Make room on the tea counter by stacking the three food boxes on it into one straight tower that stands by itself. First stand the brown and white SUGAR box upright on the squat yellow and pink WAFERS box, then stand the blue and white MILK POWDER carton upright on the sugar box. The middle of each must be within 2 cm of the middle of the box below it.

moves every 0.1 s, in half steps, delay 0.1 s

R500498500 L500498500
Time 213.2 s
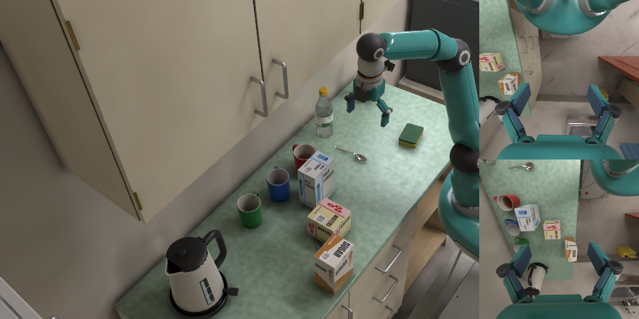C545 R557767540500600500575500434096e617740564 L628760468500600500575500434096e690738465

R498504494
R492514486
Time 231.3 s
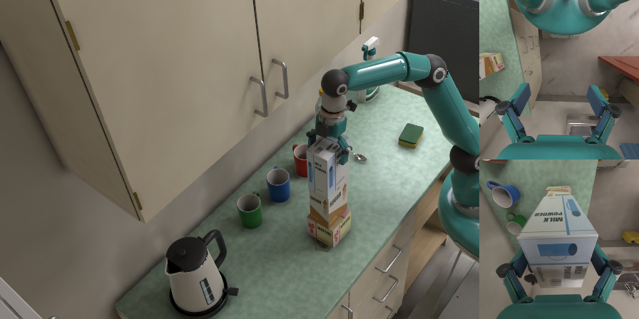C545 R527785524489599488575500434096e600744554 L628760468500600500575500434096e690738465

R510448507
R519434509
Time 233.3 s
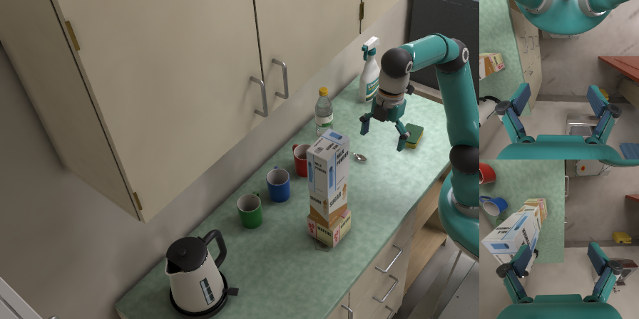C545 R562766514489599488575501434096e616740565 L628760468500600500575500434096e690738465

hold
hold
hold
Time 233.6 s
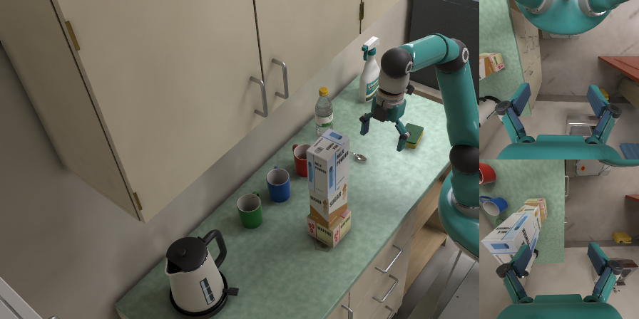C545 R562766514489599488575500434096e616740565 L628760468500600500575500434096e690738465

hold
hold
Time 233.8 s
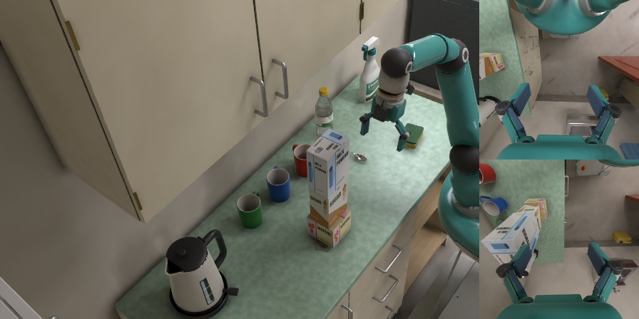C545 R562766514489599488575501434096e616740565 L628760468500600500575500434096e690738465

hold
hold
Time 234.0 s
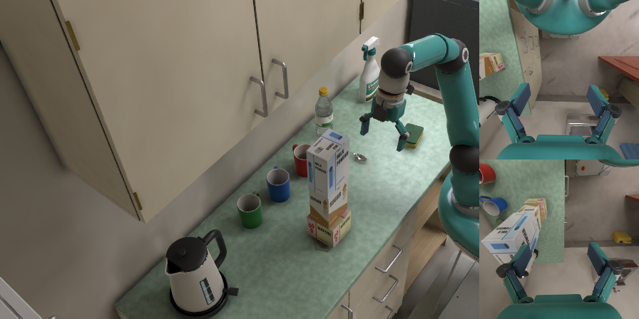C545 R562766514489599488575501434096e616740565 L628760468500600500575500434096e690738465

hold
hold
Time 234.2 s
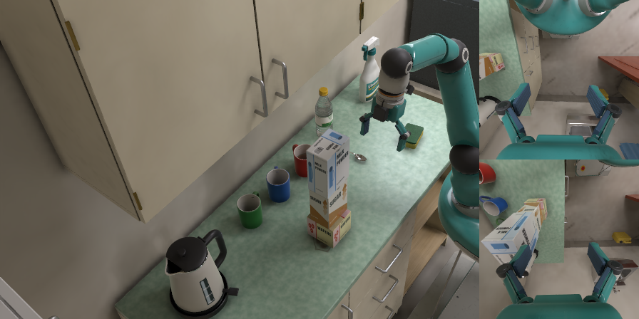C545 R562766514489599488575501434096e616740565 L628760468500600500575500434096e690738465

done
